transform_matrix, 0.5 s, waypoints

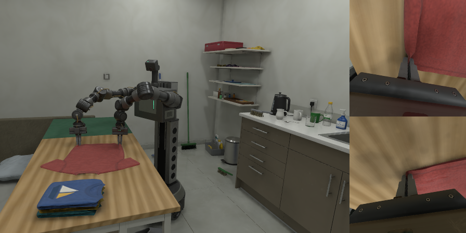R 709 -99 16, 11 18 -98, -77 64 4, 3. L 491 90 14, 3 -2 -100, 76 -65 4, 4. Base. Camera 1495 1455 592, -75 -63 -21, -65 76 4
right matrix: -0.631 -0.768 0.109 0.709 -0.747 0.639 0.185 -0.099 -0.211 0.035 -0.977 0.016; gripper: 0.003
left matrix: 0.648 0.761 0.028 0.491 0.762 -0.647 -0.022 0.090 0.002 0.036 -0.999 0.014; gripper: 0.004
base: 0.000 0.000 0.000

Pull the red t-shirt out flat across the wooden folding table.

right matrix: -0.632 -0.768 0.105 0.694 -0.747 0.640 0.181 -0.119 -0.206 0.036 -0.978 0.031; gripper: 0.004
left matrix: 0.648 0.761 0.024 0.475 0.762 -0.648 -0.019 0.070 0.001 0.030 -1.000 0.029
